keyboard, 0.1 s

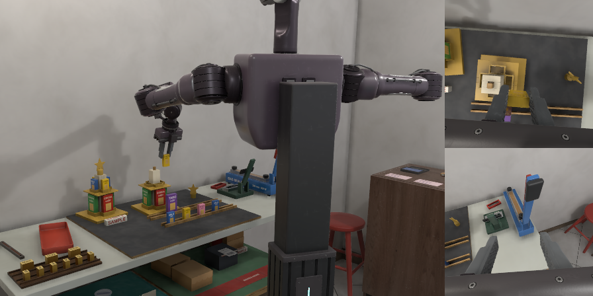R 337 280 1924, -36 58 73, 90 0 44, 59. L -239 411 1917, -20 95 23, 76 0 65, 29. Base. Camera 653, 0 19 98, 100 -1 0

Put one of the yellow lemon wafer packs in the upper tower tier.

L> a18 r8 w1 x1
